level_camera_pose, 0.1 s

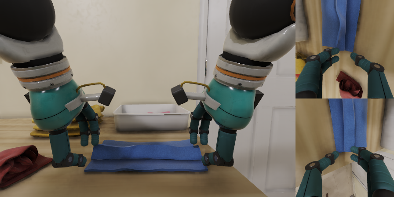R 111 124 244, -6 89 45, 3 -45 89, 28, tips 0 -23 145, 12 22 146, -12 22 147. L -126 126 243, 6 90 44, 4 44 -90, 27, tips 0 23 145, 12 -21 147, -12 -21 147. Base. Head 0 6. Camera 951, 0 10 99, 100 0 0
R528531311494589545503455589028t500500500i500500500m500500500 L469532311506590544504544410027t500500500i500500500m500500500 B500500500 E500500

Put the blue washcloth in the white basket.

R531527308495593537502463593036t500496500i500504500m500504500 L466527308506593537503536407036t500504500i500496500m500496500
